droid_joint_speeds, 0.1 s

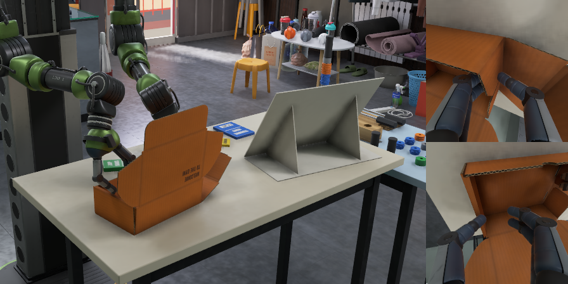R joints -20 7 84 -31 -81 -70, 554 -85 904, 27 26 -93, -18 96 22, 37, tips 0 -28 145, 12 26 147, -12 26 146. L joints -18 0 81 -29 -77 -51, 508 121 839, 38 -25 -89, -9 95 -30, 0, tips 0 9 144, 12 -7 147, -12 -8 146. Torso joints 784. Base. Camera 1689 -741 1555, -71 60 -38, 63 77 3

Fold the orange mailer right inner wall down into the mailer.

[0.37, -0.06, 0.01, 0.26, 0.23, -0.33, 0.78, 0.000, 0.015, 0.002, 0.000, -0.017, 0.000, 0.000, -0.016, 0.000, -0.02, -0.02, 0.02, -0.01, -0.01, 0.02, 0.97, 0.000, 0.012, -0.002, 0.000, -0.010, -0.007, 0.000, -0.020, -0.008, 0.003, 0.000, 0.000, 0.00]
